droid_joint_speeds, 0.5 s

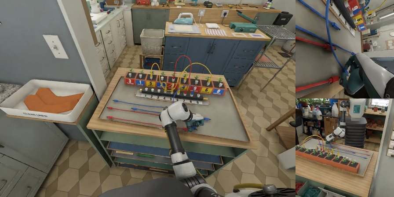R joints 12 1 93 -44 -101 37, 381 -355 14, -43 -22 -87, 54 -84 -5, 0, tips 19 35 105, 19 57 107, 7 44 69, -10 40 62, -21 40 55. Torso joints 381. Base. Head -12 45. Camera 80 -20 644, 68 -14 -72, -21 -98 0

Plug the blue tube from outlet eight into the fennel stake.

[0.05, 0.00, 0.10, -0.02, -0.11, -0.11, 1.00, -0.002, -0.016, 0.010, -0.002, 0.016, 0.012, 0.000, 0.000, -0.011, 0.000, 0.002, -0.008, -0.002, 0.003, -0.005, 0.000, 0.000, 0.000, 0.000, 0.00, 0.00]
